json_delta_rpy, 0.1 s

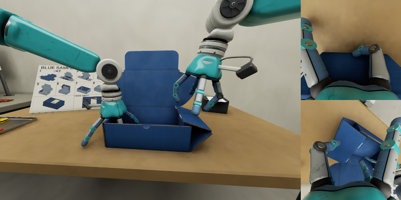R 451 -119 129, 11 20 -97, 31 92 23, 68, tips 0 -42 123, 96 0 109, 0 39 123, -95 0 110. L 487 123 4, 1 0 -100, 73 69 1, 15, tips 0 14 110, 95 0 109, 0 -14 110, -94 0 110. Base. Head 0 14. Camera 170 0 209, 97 0 -25, 0 -100 0

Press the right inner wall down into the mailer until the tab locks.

{"right": {"position": {"x": 0.1, "y": -3.7, "z": 0.1}, "rotation": {"roll": 1.5, "pitch": -1.5, "yaw": 3.5}, "grip": 0.59}, "left": {"grip": 0.00}}
